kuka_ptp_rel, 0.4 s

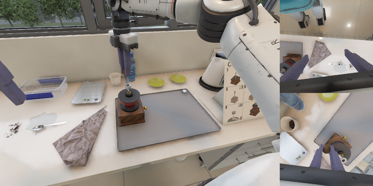R joints 119 13 -121 49 -54 92 101, 595 -163 213, 0 0 -100, -95 -30 0, 23. L joints 139 38 -102 97 130 -104 59, 380 179 331, 0 0 -100, 0 100 0, 128. Torso joints 288. Base. Camera 148 -35 467, 70 -31 -64, -41 -91 0

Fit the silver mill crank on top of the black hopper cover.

R: PTP_REL {A1 -0.23, A2 0.62, A3 -0.22, A4 1.47, A5 -0.25, A6 -1.10, A7 1.13}
R: GRIP(0.0)
